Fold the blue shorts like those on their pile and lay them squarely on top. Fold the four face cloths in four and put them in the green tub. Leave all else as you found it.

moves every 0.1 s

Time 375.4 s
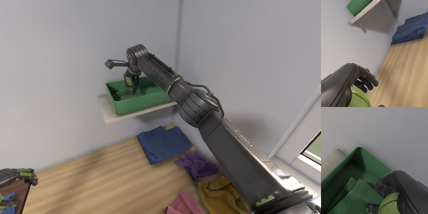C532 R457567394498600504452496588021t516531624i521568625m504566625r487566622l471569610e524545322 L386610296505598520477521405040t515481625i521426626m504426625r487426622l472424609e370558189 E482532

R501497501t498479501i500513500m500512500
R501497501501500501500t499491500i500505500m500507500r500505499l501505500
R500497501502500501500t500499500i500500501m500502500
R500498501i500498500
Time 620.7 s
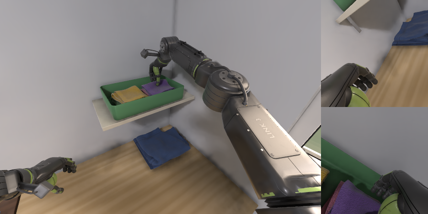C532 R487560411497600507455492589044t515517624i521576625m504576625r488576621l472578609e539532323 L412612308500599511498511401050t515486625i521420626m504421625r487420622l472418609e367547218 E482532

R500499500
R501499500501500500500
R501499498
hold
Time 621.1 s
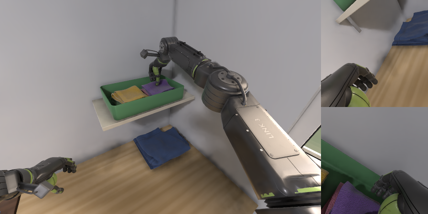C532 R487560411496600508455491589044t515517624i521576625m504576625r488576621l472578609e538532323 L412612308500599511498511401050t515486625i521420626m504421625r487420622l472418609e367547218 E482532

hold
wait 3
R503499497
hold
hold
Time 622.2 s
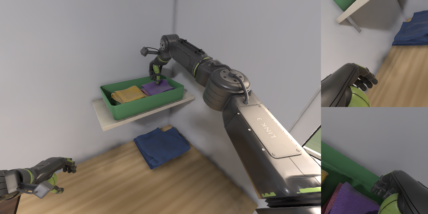C532 R487557410496600508454491589044t515517624i521576625m504576625r488576621l472578609e539531322 L412612308500599511498511401050t515486625i521420626m504421625r487420622l472418609e367547218 E482532

R507483491501498501500
R510484490500498500500
R511487490498498499500
R513489489497498499500
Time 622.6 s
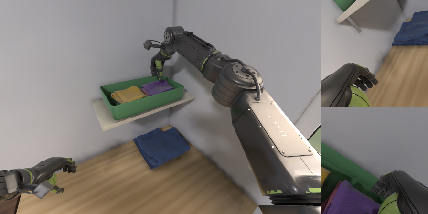C532 R491551407496600507452492587044t515517624i521576625m504576625r488576621l472578609e544528322 L412612308500599511498511401050t515486625i521420626m504421625r487420622l472418609e367547218 E482532

R514491487497498499500e511492498
R513494488497499499500
R512496491498499499500
R507498494
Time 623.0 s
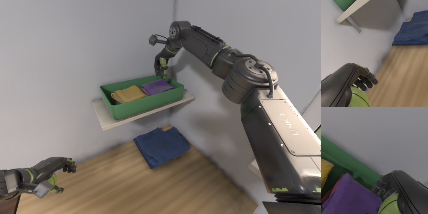C532 R496548403498600503450496586044t515517624i521576625m504576625r488576621l472578609e550525321 L412612308500599511498511401050t515486625i521420626m504421625r487420622l472418609e367547218 E482532

hold
hold
hold
hold
hold
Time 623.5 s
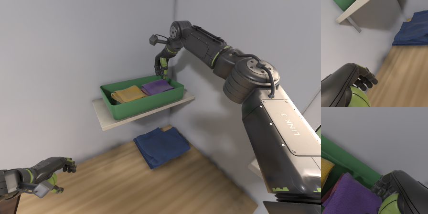C532 R496548403498600503450496586044t515517624i521576625m504576625r488576621l472578609e551525321 L412612308500599511498511401050t515486625i521420626m504421625r487420622l472418609e367547218 E482532

R502502499499500499500
R502506500
R502512500498499499500
R502516500498499499500
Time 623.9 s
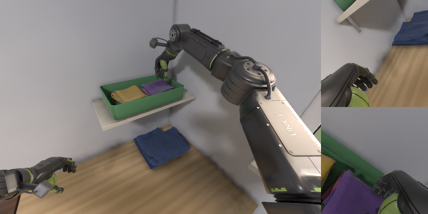C532 R496552403500600501449499586044t515517624i521576625m504576625r488576621l472578609e550526321 L412612308500599511498511401050t515486625i521420626m504421625r487420622l472418609e367547218 E482532

R501517500498499499500
R502516500498499499500
R502516499
R501516498499500500500 L501499499
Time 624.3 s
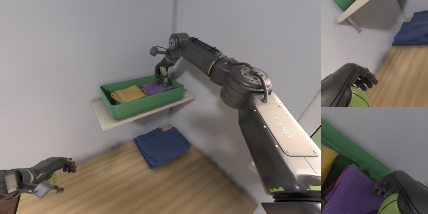C532 R497560404501600498448502586044t515517624i521576625m504576625r488576621l472578609e550530323 L412612308500599511498511401050t515486625i521420626m504421625r487420622l472418609e367547218 E482532

R501512498
R501509499
R502505499
hold
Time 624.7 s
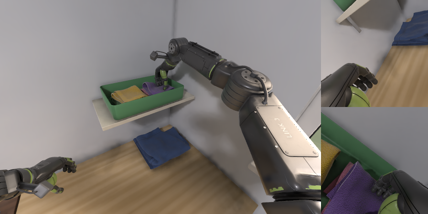C532 R497563404501600498448502586044t515517624i521576625m504576625r488576621l472578609e552532323 L412612308500599511498511401050t515486625i521420626m504421625r487420622l472418609e367547218 E482532

Rt500501500
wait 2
R501493498
R501484498
R501475497501500500500m500500501
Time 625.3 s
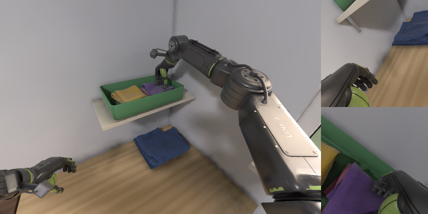C532 R496560404501600498448502586043t515518624i521576625m504576625r488576621l472578609e550530323 L412612308500599511498511401050t515486625i521420626m504421625r487420622l472418609e367547218 E482532

R502469496502500501500
R502468491e494484495
R501471486500500500500m500500499e497483493
R502474479m500500499
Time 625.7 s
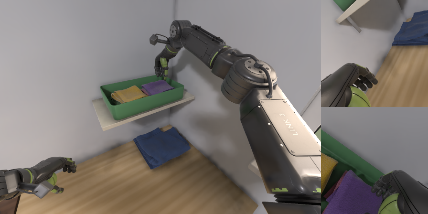C532 R497548401500600499448501586043t515518624i521576625m504576626r488576621l472578609e549524320 L412612308500599511498511401050t515486625i521420626m504421625r487420622l472418609e367547218 E482532

R502477473499500499500
R502481470498500499500
R502485469498499499500
R503489468497498499500
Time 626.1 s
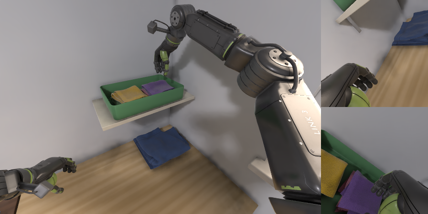C532 R497539389502600498448503585043t515518624i521576625m504576625r488576621l472578609e558518317 L412612308500599511498511401050t515486625i521420626m504421625r487420622l472418609e367547218 E482532

R503491468497498499500
R502494473498498499500
R502497480498498499500e508495495
R502499489
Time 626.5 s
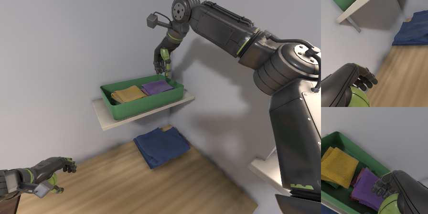C532 R498537378504600495446506584043t515518624i521576625m504576625r488576621l472578609e565516315 L412612308500599511498511401050t515486625i521420626m504421625r487420622l472418609e367547219 E482532

R501499496
hold
hold
hold
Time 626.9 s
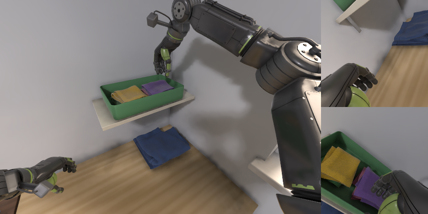C532 R498537377504600494446507584043t515518624i521576625m504576625r488576621l472578609e565516315 L412612308500599511498511401050t515486625i521420626m504421625r487420622l472418609e367547219 E482532

hold
hold
R500499499
hold
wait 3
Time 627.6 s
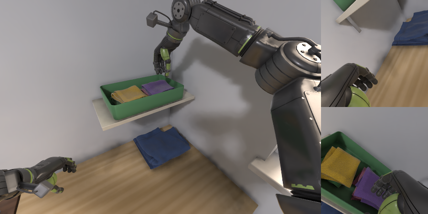C532 R498537377504600494446507584043t515518624i521576625m504576625r488576621l472578609e565516315 L412612308500599511498511401050t515486625i521420626m504421625r487420622l472418609e367547219 E482532

B494501503
B484502508
B472503513
B461503518
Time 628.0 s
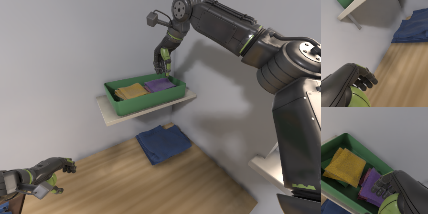C532 R498537376504600494446508584043t515518624i521576625m504576625r488576621l472578609e566515314 L412612306500599510498510401050t515486625i521420626m504421625r487420622l472418609e367547218 E482532

B452504522
B445505526
B440505528
B436505530
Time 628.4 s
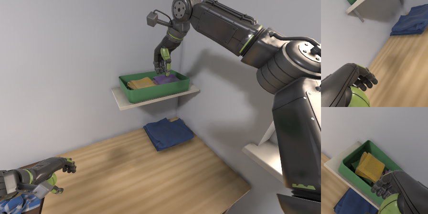C532 R498537376504600494445507584043t515518624i521576625m504576625r488576621l472578609e566515317 L412612308500599511498511401050t515486625i521420626m504421625r487420622l472418609e366547223 E482532

B435505530
B436506530
B440505528
B445505525
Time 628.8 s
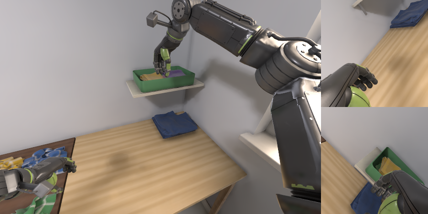C531 R498536377504600494445507584043t515518624i521576625m504576625r488576621l472578609e565516318 L412612308500599511498511401050t515486625i521420626m504421625r487420622l472418609e366547224 E482532

B453504522
B462503518
B472503514
B484502508
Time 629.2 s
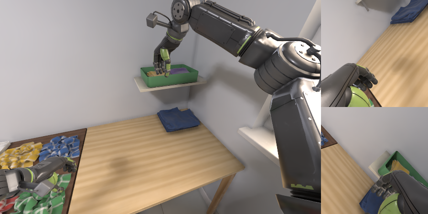C531 R498537378504600494446507584043t515518624i521576625m504576625r488576621l472578609e564516317 L411612309500599511498511401050t515486625i521420626m504421625r487420622l472418609e366547222 E482532

hold
R500501504
hold
hold
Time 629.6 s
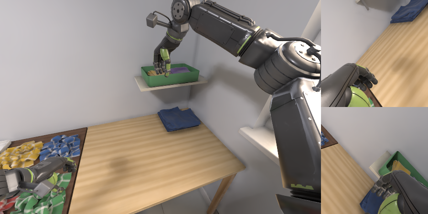C532 R498537377504600494446508584043t515518624i521576625m504576625r488576621l472578609e564516314 L412612308500599511498511401050t515486625i521420626m504421625r487420622l472418609e367547218 E482532

hold
hold
hold
hold
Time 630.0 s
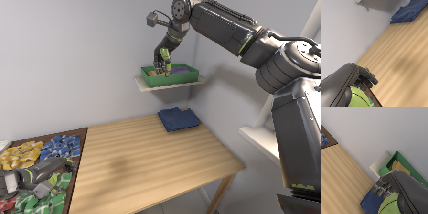C532 R498537377504600494446507584043t515518624i521576625m504576625r488576621l472578609e565516315 L412612308500599511498511401050t515486625i521420626m504421625r487420622l472418609e367547219 E482532

hold
R502504497t500491500i500508500m500508500r500509500l500509500 L501499499t500508500i500492500m500492500r500492500l500493500
R504508492501500501500t500479500i500520500m500518501r500516501l500518498 Lt500520500i500480500m500481500r500484500l500482496
R506513487502501501500t500477500i500524500m500521501r500522501l500523494 L502497496501499500500t501521500i500478499m500478501r500480500l500481494
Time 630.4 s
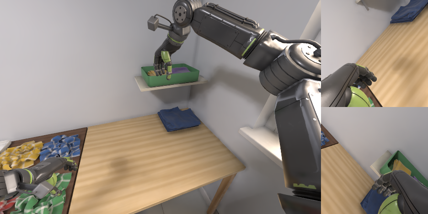C532 R499540375503600495446506584068t515505625i521589626m504588626r488588622l472592608e568516314 L412612307500599511498511401076t515498625i521406627m504408626r487409622l472405607e367547218 E482532

R507517484502501501500t500483500m500521500r500518500 L503496496t500517499m500483500r500485500
R507520484502501501500t500489499r500512499 L503496497i500494498r500491499
R507521485502501502500t500494499i500504499r500507499 L502497497500499500500i500498499r500495500l500498499
R506521485 L502498497i500499500
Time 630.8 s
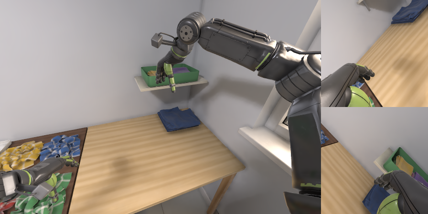C532 R501549369501600498447502585096t515490624i521602625m504604626r488604622l472603603e578520313 L412611306500599512500512401096t515510624i521397624m504396626r487396622l472397603e367548217 E482532

R506520485501501501500 L502498497500499500500
R506520484502501501500e518506494 L502497497
R507520484502501501500 L502497496501499500500
R507519484502501502500 L502497496
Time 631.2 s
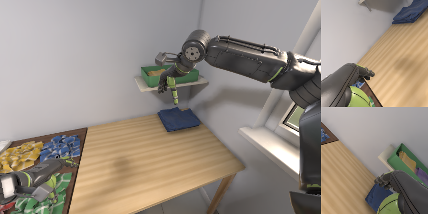C532 R504558363500600501448499586096t515489624i521604625m504604625r488605622l472603603e586524311 L413610305500599512501512401096t515510624i521396625m504396626r487395622l472397603e367548217 E482532

R506520484 L502498496500499500500
R506520484501500501500 L502497497
R506520485502501501500 L502497498
R506520485502501501500 L502497497501499500500
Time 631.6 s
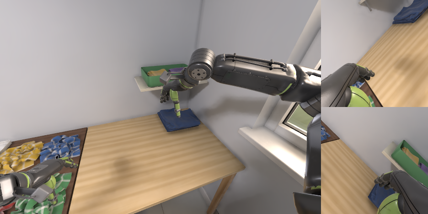C532 R506567356498600504449495586096t515489624i521604625m504604625r488605622l472603603e592529309 L414610305500599512502512401096t515510624i521396625m504396626r487395622l472397603e367548216 E482532

R506520485502501501500 L502497496
R506520484502501501500 L502497496500499500500
R506520484502501501500e511508494 L501497497
R507520485e512507493 L502497497500499501500
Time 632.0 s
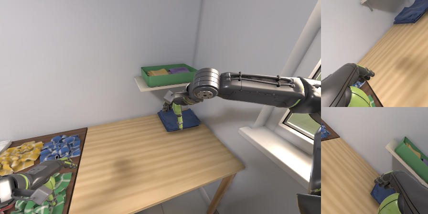C532 R509576350496600507451492587096t515489624i521604625m504604625r488605622l472603603e598533307 L414609303500599513504513401096t515510624i521396625m504396626r487395622l472397603e367548216 E482532

R507520485501500501500 L502497497
R506520484502501501500 L502497497501499500500
R506521484502501501500 L502497496
R506521485502501501500 L502498496500499500500
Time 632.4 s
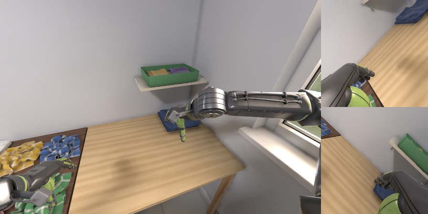C532 R512586344495599510452488587096t515489624i521604625m504604625r488605622l472603603e602537304 L415607302499599514505514401096t515510624i521396625m504396626r487395622l472397603e366548215 E482532

R506520486502501501500 L501498497
R505516488501501501500 L501498497
R504511491501500501500 L501498498
R502505494
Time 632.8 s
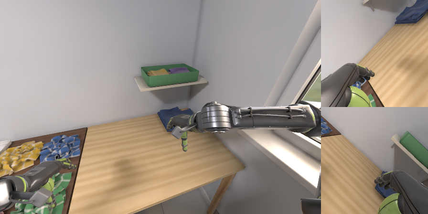C532 R513592340493599513453486587096t515489624i521604625m504604625r488605622l472603603e605542303 L415607302499599513505514401096t515510624i521396625m504396626r487395622l472397603e366548215 E482532

hold
hold
hold
hold
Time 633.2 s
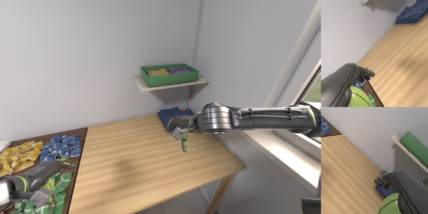C532 R513592340493599512453486587096t515489624i521604625m504604625r488605622l472603603e605542302 L415607302499599513505513401096t515510624i521396625m504396626r487395622l472397603e367548215 E482532

hold
hold
hold
hold
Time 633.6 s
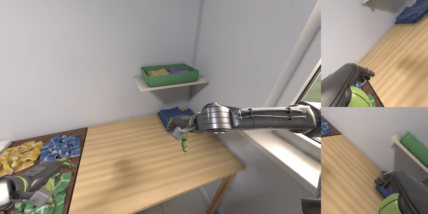C532 R513592340493599512453486587096t515489624i521604625m504604625r488605622l472603603e605542303 L415607302499599513505513401096t515510624i521396625m504396626r487395622l472397603e366548215 E482532

done
